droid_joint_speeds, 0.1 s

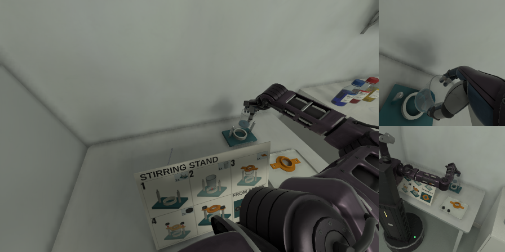R joints 117 102 -117 104 -122 65 -133, 385 -536 173, 0 0 -100, 78 -62 0, 57, tips 13 5 104, 20 75 105, 5 74 105, -8 36 47, -18 35 43. Torso joints 619. Base. Head -30 46. Camera 119 -44 591, 60 -35 -72, -50 -87 0

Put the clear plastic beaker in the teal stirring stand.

[-0.25, -0.12, -0.35, -0.11, -0.23, -0.52, 0.37, 0.48, 0.000, 0.000, 0.000, 0.000, 0.000, 0.000, 0.000, 0.000, 0.000, 0.000, 0.000, 0.000, 0.000, 0.000, 0.000, 0.000, 0.000, 0.000, 0.00, 0.00, 0.00]
